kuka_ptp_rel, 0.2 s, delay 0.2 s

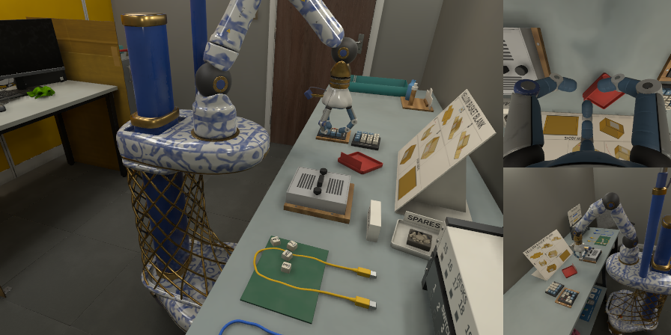R joints -48 21 -36 120 19 44 -61, 424 118 132, 0 1 -100, 48 88 1, 35, tips 0 -25 133, 22 13 133, -22 13 132. Torso joints 548. Base. Camera 492 -889 521, -28 83 -48, 94 33 2

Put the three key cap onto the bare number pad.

PTP_REL {A1 5.24, A2 0.25, A3 -4.48, A4 1.36, A5 2.24, A6 -0.42, A7 -2.01}
